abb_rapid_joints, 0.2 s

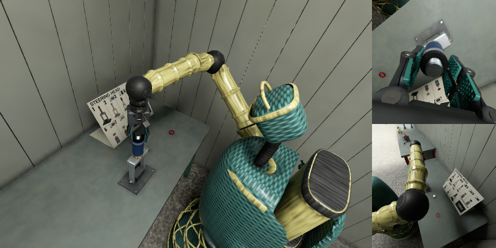R joints 124 8 91 103 125 88 -52, 491 225 318, 0 1 -100, 55 83 1, 47. Torso joints 401. Camera 65 564 887, 40 -65 -65, -74 -64 18
MoveAbsJ [124.3,8.0,91.1,102.7,124.6,87.8,-51.9], vmax, fine, tool0;
g_MoveTo 46.6;
Set_torso [401.4];

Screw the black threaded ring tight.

MoveAbsJ [129.0,7.9,86.4,102.6,128.2,83.8,-27.4], vmax, fine, tool0;
g_MoveTo 39.1;
